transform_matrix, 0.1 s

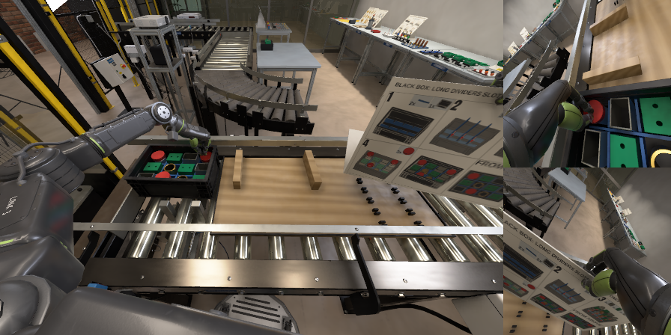R 545 -449 397, 10 -1 -99, 99 -11 10, 0, tips 13 41 123, 23 54 124, 3 53 125, -10 43 56, -22 42 51. L 582 299 88, 0 1 -100, -61 80 0, 0, tips 13 -37 124, 19 -47 124, 7 -44 68, -10 -41 60, -22 -40 55. Base. Head 10 47. Camera 103 13 557, 67 12 -73, 17 -98 0
right matrix: 0.106 0.989 0.104 0.545 0.994 -0.106 -0.008 -0.449 0.003 0.104 -0.995 0.397; gripper: 0.000; thumb: 0.013 0.041 0.123; index: 0.023 0.054 0.124; middle: 0.003 0.053 0.125; ring: -0.010 0.043 0.056; little: -0.022 0.042 0.051
left matrix: -0.795 -0.606 0.002 0.582 -0.606 0.795 0.006 0.299 -0.005 0.004 -1.000 0.088; gripper: 0.000; thumb: 0.013 -0.037 0.124; index: 0.019 -0.047 0.124; middle: 0.007 -0.044 0.068; ring: -0.010 -0.041 0.060; little: -0.022 -0.040 0.055
base: 0.000 0.000 0.000
head: 0.175 0.819

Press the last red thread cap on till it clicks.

right matrix: 0.106 0.989 0.104 0.545 0.994 -0.105 -0.008 -0.449 0.003 0.104 -0.995 0.398; thumb: 0.012 0.064 0.112; index: 0.021 0.044 0.119; middle: 0.005 0.039 0.118; little: -0.022 0.042 0.050
left matrix: -0.795 -0.606 0.002 0.582 -0.606 0.795 0.006 0.297 -0.005 0.004 -1.000 0.087; thumb: 0.014 -0.041 0.123; index: 0.019 -0.050 0.124; middle: 0.007 -0.044 0.067; little: -0.021 -0.040 0.055
